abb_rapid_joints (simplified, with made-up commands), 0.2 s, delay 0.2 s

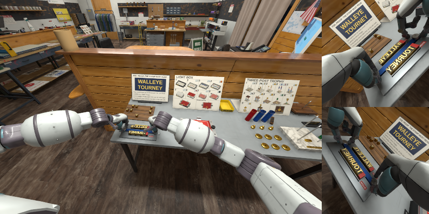R joints 55 23 -70 107 24 -74 46, 594 118 37, 1 0 -100, 88 47 0, 16, tips 21 32 153, 23 83 155, 8 54 93. L joints 60 72 -76 115 42 -42 45, 586 341 36, 0 0 -100, -97 25 0, 8, tips 26 -38 153, 24 -76 155, 9 -56 78. Torso joints 552. Base. Head 7 42. Camera 133 10 689, 74 9 -67, 12 -99 0
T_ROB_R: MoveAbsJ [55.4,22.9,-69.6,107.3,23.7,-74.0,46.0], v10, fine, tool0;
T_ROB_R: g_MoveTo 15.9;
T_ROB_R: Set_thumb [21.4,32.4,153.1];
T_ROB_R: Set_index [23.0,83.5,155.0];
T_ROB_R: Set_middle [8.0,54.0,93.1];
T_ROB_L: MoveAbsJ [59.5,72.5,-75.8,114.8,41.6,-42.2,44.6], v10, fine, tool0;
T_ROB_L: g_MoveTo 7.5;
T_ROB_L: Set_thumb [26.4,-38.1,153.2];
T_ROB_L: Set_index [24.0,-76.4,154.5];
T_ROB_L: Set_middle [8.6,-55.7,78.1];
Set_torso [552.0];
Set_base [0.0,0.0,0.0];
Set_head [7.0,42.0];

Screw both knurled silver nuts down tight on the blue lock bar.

T_ROB_R: g_MoveTo 16.2;
T_ROB_R: Set_thumb [21.9,32.5,153.1];
T_ROB_R: Set_index [22.4,83.7,155.1];
T_ROB_L: MoveAbsJ [60.8,72.8,-77.0,113.5,47.3,-39.0,35.5], v30, fine, tool0;
T_ROB_L: g_MoveTo 0.0;
T_ROB_L: Set_thumb [20.5,-74.2,138.1];
T_ROB_L: Set_index [30.0,-41.5,138.5];
T_ROB_L: Set_middle [8.6,-55.8,78.0];
Set_base [0.1,-0.1,0.0];
